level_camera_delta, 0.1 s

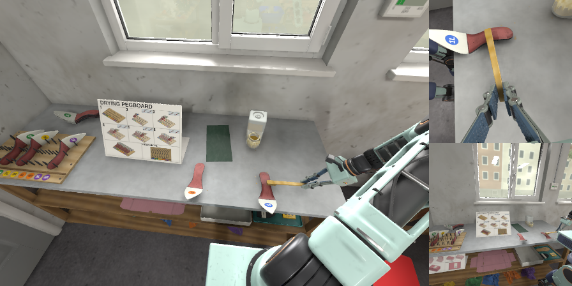R 412 713 381, -50 86 11, 7 -8 99, 13. Base. Head 6 49. Camera 763, 0 75 66, 100 0 0

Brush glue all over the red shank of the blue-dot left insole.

R467499504500500500497 B500500500 E499500
